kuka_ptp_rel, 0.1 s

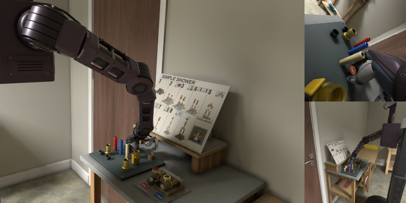R joints 68 6 -139 53 8 18 52, 488 33 14, 21 2 -98, -10 100 0, 32, tips 13 17 105, 20 61 105, 5 62 106, -8 34 56, -18 32 50. Torso joints 833. Base. Camera -124 -842 513, 61 76 -23, 79 -62 6

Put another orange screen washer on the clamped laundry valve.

GRIP(25.3)
SET_thumb({thumb_x 0.1, thumb_y 4.8, thumb_z 0.0})
SET_index({index_x 0.0, index_y -5.0, index_z 0.0})
SET_middle({middle_x 0.0, middle_y -5.9, middle_z 0.0})
